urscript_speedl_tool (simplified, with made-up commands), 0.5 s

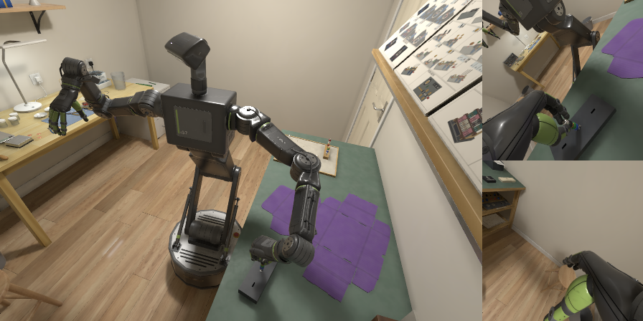R -635 494 834, 0 100 0, -25 0 -97, 96, tips 15 -12 123, 21 106 124, 4 106 125, -13 107 122, -28 104 102. L 123 738 433, 0 100 -1, 67 0 -74, 6, tips 15 -37 124, 23 -60 125, 6 -57 124, -10 -43 56, -22 -41 51. Base. Camera 835, 4 60 80, 100 -6 0

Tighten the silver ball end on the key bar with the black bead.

right: speedl(in_tool([0.001, 0.000, -0.001, 0.00, 0.00, 0.00]), a=5)
right: rq_move(0)
right: set_thumb([0.000, 0.000, 0.000])
right: set_index([0.000, 0.000, 0.000])
right: set_middle([0.000, 0.000, 0.000])
right: set_ring([0.000, 0.000, 0.000])
right: set_little([0.000, 0.000, 0.000])
left: speedl(in_tool([-0.001, 0.001, -0.001, 0.00, 0.01, -2.07]), a=5)
left: rq_move(219)
left: set_thumb([0.001, 0.019, 0.003])
left: set_index([0.002, -0.015, 0.002])
left: set_middle([0.000, -0.011, 0.000])
left: set_ring([0.000, 0.000, 0.000])
left: set_little([0.000, 0.000, 0.000])
set_base([0.000, 0.000, 0.000])
